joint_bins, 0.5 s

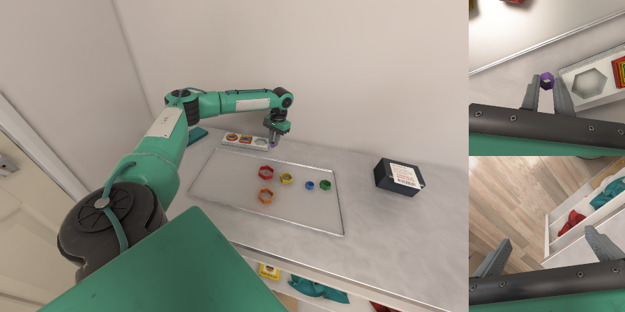R joints 146 80 -125 117 -73 104 -144, 430 -445 265, 0 0 -100, 0 100 0, 110. L joints 89 52 -93 76 91 -87 22, 679 423 74, -1 0 -100, 2 100 0, 20. Torso joints 552. Base. Head 48 41. Camera 111 62 552, 51 56 -65, 74 -67 0

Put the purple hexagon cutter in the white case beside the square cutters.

128 128 128 128 129 129 128 255 129 130 121 88 133 132 99 37 126 128 128 128 128 128
